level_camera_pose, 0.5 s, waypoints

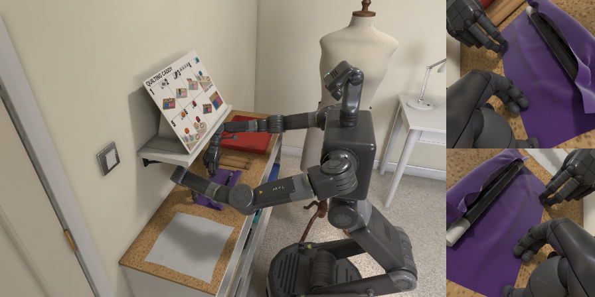R -69 947 1240, 0 100 0, -33 0 -94, 40, tips 15 18 125, 24 74 125, 6 73 125, -10 41 66, -21 39 60. L -147 947 1047, 0 100 0, -33 0 -94, 40, tips 15 -18 125, 24 -74 125, 6 -73 125, -10 -40 66, -21 -39 60. Base. Camera 961, -2 55 84, 100 3 0
R483737560500600500467500406040t500500500i500500500m500500500r500500500l500500500 L463737512500600500467500406040t500500500i500500500m500500500r500500500l500500500 B500500500

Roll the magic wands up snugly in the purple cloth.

R482738559500600500467500406025t500508500i500491500m500492501r500500499l500500499 L464737513500600500467500406025t500493500i500509500m500508501l501500499
